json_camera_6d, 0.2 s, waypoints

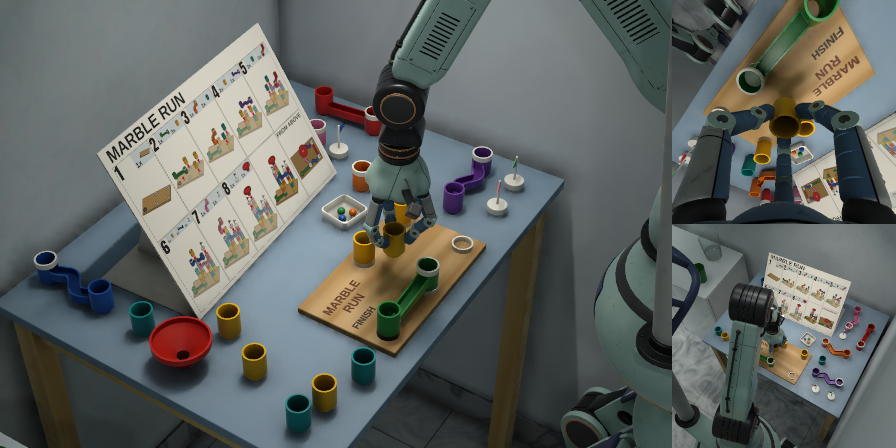R 90 14 1675, 0 77 64, -95 -20 24, 27, tips 0 -20 145, 20 11 145, -19 11 145. Base. Camera 1202, -1 -76 -65
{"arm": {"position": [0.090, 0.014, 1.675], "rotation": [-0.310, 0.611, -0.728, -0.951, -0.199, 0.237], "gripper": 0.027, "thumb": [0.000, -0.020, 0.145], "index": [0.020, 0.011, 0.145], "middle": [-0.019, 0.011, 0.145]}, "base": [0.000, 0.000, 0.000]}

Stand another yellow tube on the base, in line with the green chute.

{"arm": {"position": [0.135, -0.005, 1.696], "rotation": [-0.255, 0.629, -0.734, -0.967, -0.163, 0.195], "gripper": 0.012, "thumb": [0.000, 0.001, 0.134], "index": [-0.008, -0.005, 0.128], "middle": [0.008, -0.005, 0.128]}, "base": [0.000, 0.000, 0.000]}
